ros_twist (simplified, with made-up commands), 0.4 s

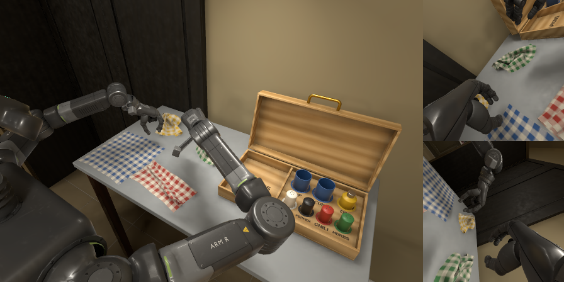R 595 22 201, 61 22 -76, 26 86 45, 29, tips 15 25 124, 24 69 125, 6 69 125, -10 40 66, -21 39 60. L 581 241 118, 0 0 -100, -91 43 0, 30, tips 15 -24 124, 24 -69 126, 6 -70 126, -10 -41 66, -22 -39 59. Base. Camera 0 -440 724, 66 43 -62, 54 -84 -1

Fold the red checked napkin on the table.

right_twist: {linear: {x: -0.128, y: -0.021, z: -0.039}, angular: {x: 0.00, y: 0.95, z: -0.08}}
right_gripper: {position: 0.029}
right_thumb: {thumb_x: 0.000, thumb_y: 0.000, thumb_z: 0.000}
right_index: {index_x: 0.000, index_y: 0.000, index_z: 0.000}
right_middle: {middle_x: 0.000, middle_y: 0.000, middle_z: 0.000}
right_ring: {ring_x: 0.000, ring_y: 0.000, ring_z: 0.000}
right_little: {little_x: 0.000, little_y: 0.000, little_z: 0.000}
left_twist: {linear: {x: 0.000, y: 0.000, z: 0.000}, angular: {x: 0.00, y: 0.00, z: 0.00}}
left_gripper: {position: 0.031}
left_thumb: {thumb_x: 0.000, thumb_y: 0.000, thumb_z: 0.000}
left_index: {index_x: 0.000, index_y: 0.000, index_z: 0.000}
left_middle: {middle_x: 0.000, middle_y: 0.000, middle_z: 0.000}
left_ring: {ring_x: 0.000, ring_y: 0.000, ring_z: 0.000}
left_little: {little_x: 0.000, little_y: 0.000, little_z: 0.000}
cmd_vel: {linear: {x: 0.000, y: 0.000}, angular: {z: 0.000}}
